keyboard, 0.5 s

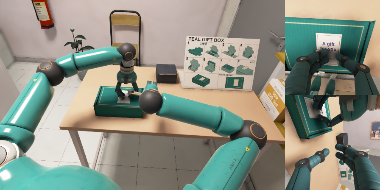R 51 490 575, 6 56 82, 12 -82 55, 13, tips 0 -16 145, 12 14 146, -12 15 147. L -56 576 654, -3 100 0, 100 3 -4, 15, tips 0 16 145, 12 -17 147, -12 -16 147. Base. Camera 667, 2 66 75, 100 -4 0

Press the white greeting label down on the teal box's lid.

L> a7 r21 s12 index 0 1 0
